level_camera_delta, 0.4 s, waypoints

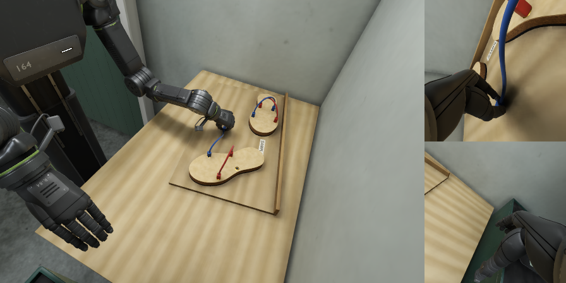R -198 392 159, 0 100 0, 86 0 -52, 81, tips 13 -10 103, 18 89 104, 3 90 105, -11 90 102, -24 88 86. L 97 610 628, 7 90 42, -99 1 14, 5, tips 13 -25 105, 13 -48 107, 5 -37 62, -8 -33 55, -18 -33 50. Base. Camera 638, 5 74 67, 100 -7 0

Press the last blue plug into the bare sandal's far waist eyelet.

R500500500 L496487495497501499495t501486495i503515493m500500497r500500497l501500498 B500500500
